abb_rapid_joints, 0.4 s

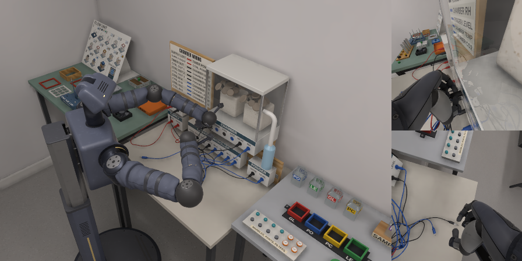R joints 112 63 -106 132 -87 83 -16, 412 -202 1030, 18 60 -78, 0 -79 -61, 9, tips 18 30 106, 18 64 108, 7 43 74, -10 40 66, -22 39 60. L joints 96 -2 -114 55 -106 102 -11, 663 97 980, 44 12 -89, 27 -96 0, 0, tips 14 -36 105, 18 -58 108, 7 -45 63, -10 -43 56, -22 -42 51. Torso joints 701. Base. Camera -142 -1209 2133, 39 69 -61, 88 -48 1
T_ROB_R: MoveAbsJ [112.5,63.2,-106.2,131.9,-87.3,82.9,-16.2], vmax, fine, tool0;
T_ROB_R: g_MoveTo 8.9;
T_ROB_R: Set_thumb [17.6,29.8,106.2];
T_ROB_R: Set_index [17.5,64.2,108.1];
T_ROB_R: Set_middle [6.7,43.2,73.6];
T_ROB_R: Set_ring [-10.2,40.0,66.0];
T_ROB_R: Set_little [-21.6,38.6,59.6];
T_ROB_L: MoveAbsJ [95.6,-1.6,-114.1,55.4,-106.0,102.2,-10.9], vmax, fine, tool0;
T_ROB_L: g_MoveTo 0.2;
T_ROB_L: Set_thumb [14.3,-36.0,105.4];
T_ROB_L: Set_index [18.3,-57.7,108.3];
T_ROB_L: Set_middle [6.7,-44.8,62.9];
T_ROB_L: Set_ring [-9.9,-43.0,55.6];
T_ROB_L: Set_little [-21.8,-41.6,50.6];
Set_torso [701.3];
Set_base [0.0,0.0,0.0];

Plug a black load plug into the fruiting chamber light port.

T_ROB_R: MoveAbsJ [112.3,62.8,-106.3,131.4,-87.3,82.8,-16.2], vmax, fine, tool0;
T_ROB_R: g_MoveTo 9.3;
T_ROB_R: Set_thumb [17.4,30.3,106.3];
T_ROB_R: Set_index [17.2,64.1,108.1];
T_ROB_R: Set_middle [6.6,43.3,73.8];
T_ROB_R: Set_ring [-10.3,39.9,66.0];
T_ROB_R: Set_little [-21.1,39.1,59.2];
T_ROB_L: MoveAbsJ [95.4,-1.7,-114.2,54.5,-106.4,101.7,-11.4], vmax, fine, tool0;
T_ROB_L: g_MoveTo 0.0;
T_ROB_L: Set_thumb [16.3,-44.1,101.4];
T_ROB_L: Set_index [20.3,-49.7,104.3];
T_ROB_L: Set_middle [6.6,-45.3,62.5];
T_ROB_L: Set_ring [-10.0,-42.9,55.3];
T_ROB_L: Set_little [-21.3,-41.7,50.8];
Set_base [0.1,0.0,0.0];
